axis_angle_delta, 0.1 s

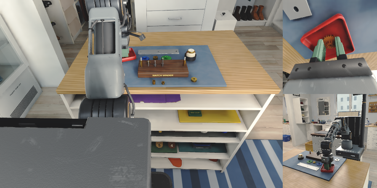R 612 40 34, 0 0 -100, -100 -1 0, 28. Base. Camera -208 -115 503, 73 7 -68, 5 -100 -5

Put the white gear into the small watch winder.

position: -0.7 0.0 1.7; rotation: 0.00 -0.02 -1.00 1.3
